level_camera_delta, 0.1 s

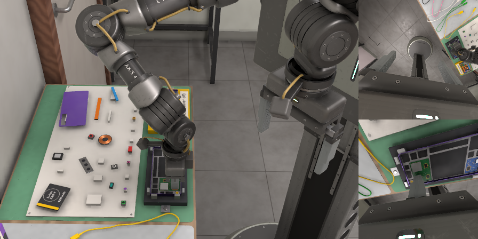R 1 925 773, 0 100 0, 1 0 100, 0. L 189 511 514, 0 100 0, -63 0 77, 110. Base. Camera 957, 1 67 74, 100 -1 0

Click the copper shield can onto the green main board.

R500507500500500500500 L500500500 B500500500
